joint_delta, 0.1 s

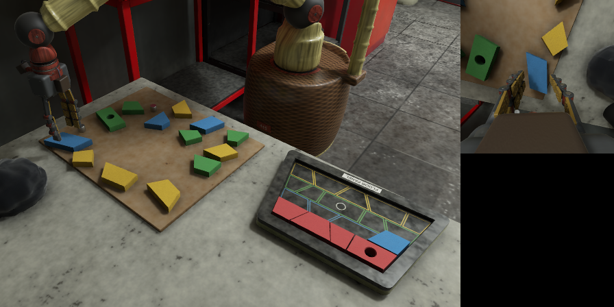R joints 22 50 15 50 0 64 -133, 764 -295 72, 0 0 -100, 93 35 1, 60. Torso joints 107. Base. Camera 1138 609 709, -60 -49 -64, -65 76 2

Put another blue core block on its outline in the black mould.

R499500501501496495503500 B500500500
